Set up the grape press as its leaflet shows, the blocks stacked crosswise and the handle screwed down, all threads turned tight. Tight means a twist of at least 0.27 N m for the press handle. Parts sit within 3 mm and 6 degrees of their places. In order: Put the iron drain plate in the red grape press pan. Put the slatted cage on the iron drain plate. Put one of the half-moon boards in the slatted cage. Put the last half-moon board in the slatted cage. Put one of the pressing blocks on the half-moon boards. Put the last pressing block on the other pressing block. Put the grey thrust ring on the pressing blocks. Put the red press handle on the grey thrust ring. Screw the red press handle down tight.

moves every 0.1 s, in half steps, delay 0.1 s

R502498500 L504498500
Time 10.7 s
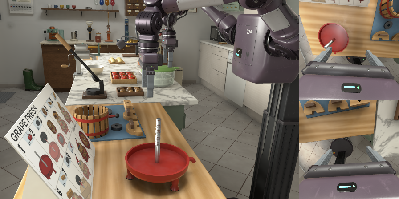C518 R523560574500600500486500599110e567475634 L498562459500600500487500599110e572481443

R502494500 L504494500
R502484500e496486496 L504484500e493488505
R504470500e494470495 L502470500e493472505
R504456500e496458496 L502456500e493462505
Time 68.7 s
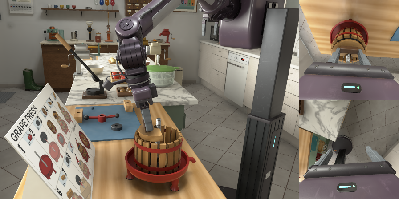C518 R596530680500600500576500565110e669445675 L499582433522597504485500599055e532475480

L504524500497500512500
L506526499496500522500
L506528499498500524500
L504532500498500520500
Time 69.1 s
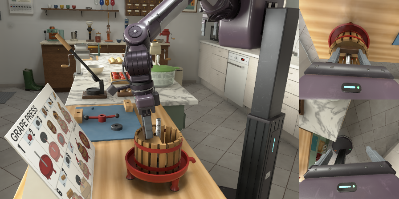C518 R596530680500600500576500565110e670445675 L500589433510599501485500599055e541475476

L500542500
L498546500
L496538502
L500528500
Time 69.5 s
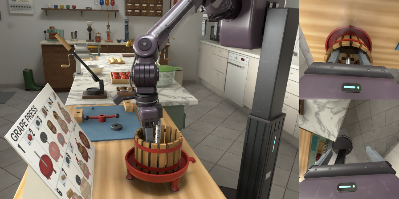C518 R595530680500600500576500565110e669445675 L499598433506600501485500599055e541481475

L504522498500500502500
L506520501
L506518501
L504516500
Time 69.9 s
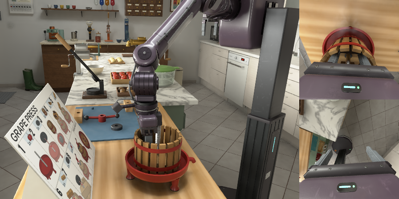C518 R596530680500600500576500565110e670445675 L500603433505600501485500599055e540484474

L502510500
hold
hold
hold
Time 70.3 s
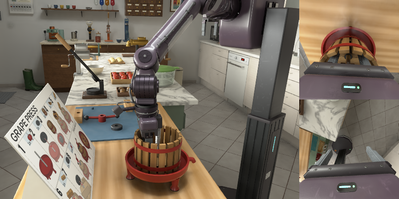C518 R596530680500600500576500565110e669445675 L500605433505600501485500599055e539485475

L502500500500500500510
L502498500500500500504
hold
L504498500
hold
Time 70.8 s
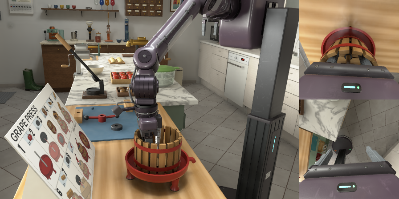C518 R595530680500600500576500565110e669445675 L499605434505600501485500599059e540485475

hold
hold
hold
hold
L502472500
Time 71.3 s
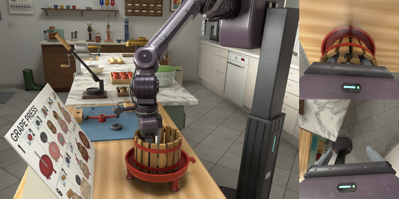C518 R596530680500600500576500565110e669445675 L500604433505600501485500599059e540485474

L502444500
L504432498
L504430500
L504428502
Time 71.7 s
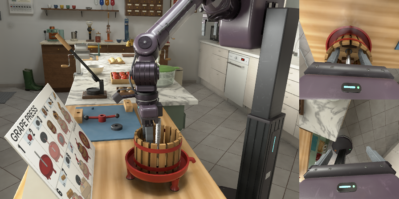C518 R596530680500600500576500565110e669445675 L500591433505600500485500599059e544475474

L501426506500500500500
L498418522500506500500
L496414546500512500500
L490432579502520500500
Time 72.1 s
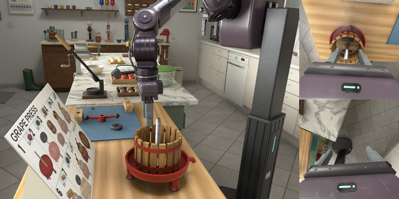C518 R595530679500600500576500565110e669445675 L499573439505600500489501599059e549462476

L486456607502526502500
L482482621500528502500
L482502623500530500500
L482514621502534500500
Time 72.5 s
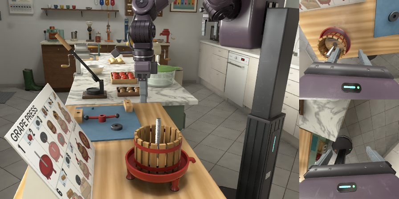C518 R596530680500600500576500565110e669445675 L494568464504600498511501599059e552455479

L482520621502536500497
L482524621502538502500
L482524623502540502500
L482522621502540502500
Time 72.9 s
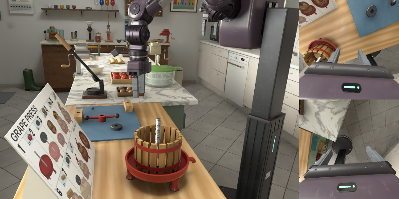C518 R596530680500600500576500565110e669445675 L489573491503600498539501592056e545457480

L484522621502540502500
L484522621502540500500
L482522621502540500500
L480524623502540502500
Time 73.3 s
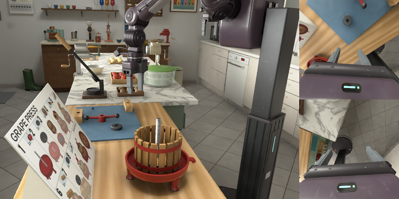C518 R596530680500600500576500565110e669445675 L485579518502600499565500576056e532464483

L482522621502540502500
L484522621500540502500
L482522621500538502500
L482524623502536500500
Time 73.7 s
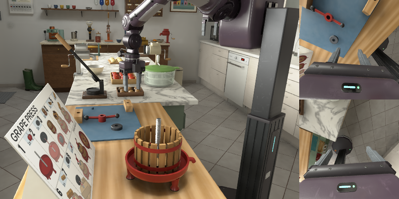C518 R596530680500600500576500565110e669445675 L480584545500600499585500553056e517480491

L482524621502534500500
L485528619502532502500
L485534615502528502500e457592588
L486542609500524500500e465576595
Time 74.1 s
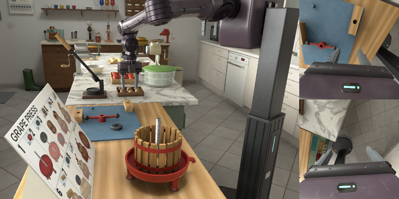C518 R596530680500600500576500565110e670445675 L475591571500600500595500531056e506502507

L489546595500520502500e471554596
L494546566500514502500
L496540538
L499528514
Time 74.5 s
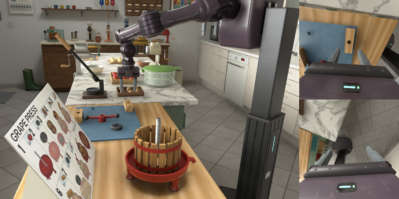C518 R596530680500600500576500565110e670445675 L473601587500600499598500520056e502511522

L502516502502500502500
L502506498
hold
hold
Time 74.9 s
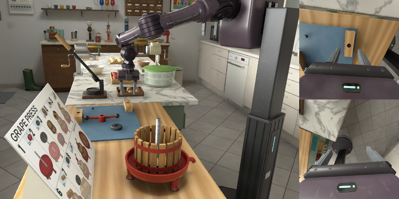C518 R596530680500600500576500565110e670445675 L473604587500600500598500520056e502512523

L502524500
L502548498500500498500
L504554496
L502548498
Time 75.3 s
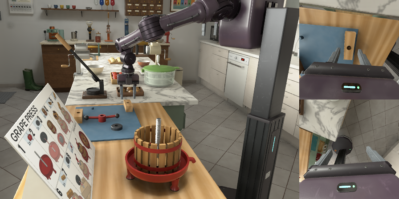C518 R596530680500600500576500565110e670445675 L473612587501600500598499520056e502515525

L502538500
L502526498
L504512498
hold
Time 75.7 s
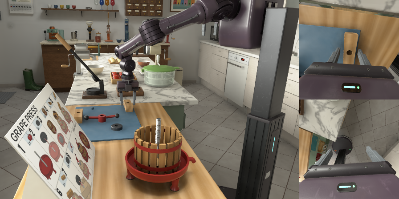C518 R596530680500600500576500565110e670445675 L473619587501600500598499520056e503518527

hold
L502498498500500502466
hold
hold
